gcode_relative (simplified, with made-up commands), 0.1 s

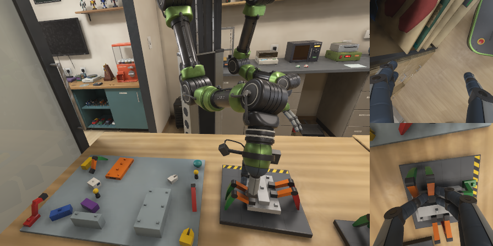R 604 -290 925, -10 1 -99, -76 65 9, 13, tips 0 -15 144, 12 15 146, -12 15 146. L 330 221 798, 42 0 -91, -91 0 -42, 126, tips 0 75 145, 12 -74 147, -12 -74 147. Base. Camera 841 -559 1312, -80 35 -48, 44 89 -8

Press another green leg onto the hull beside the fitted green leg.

T1 G91 G1 X0.4 Y-1.4 Z4.4 A-1.6 B4.7 C-0.6 S14.3
